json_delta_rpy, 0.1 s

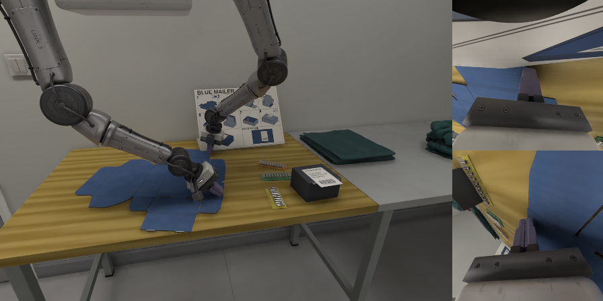R 53 207 19, -5 70 -71, 2 -71 -70, 0. L -285 214 21, -13 -16 -98, 33 92 -19, 0. Base. Camera 771 117 480, -91 15 -40, 16 99 -1

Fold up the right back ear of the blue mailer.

{"right": {"grip": 0.05}, "left": {"position": {"x": 4.2, "y": -1.9, "z": 5.7}, "rotation": {"roll": 0.1, "pitch": -0.1, "yaw": 0.3}}}
